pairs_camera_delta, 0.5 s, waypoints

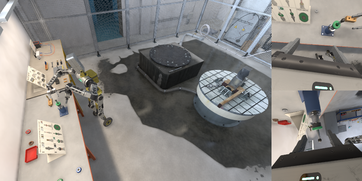R -1125 91 1744, 57 79 -23, 79 -44 44, 70. L -840 102 1516, -44 72 54, -34 -69 64, 110. Base. Camera 1570, 1 -68 -73

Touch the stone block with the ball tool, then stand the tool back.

R: position x=-1 y=+1 z=+0 | L: position x=+0 y=+0 z=+0 grip=+1 | base forward=+0 left=+0 turn_left=+0.0
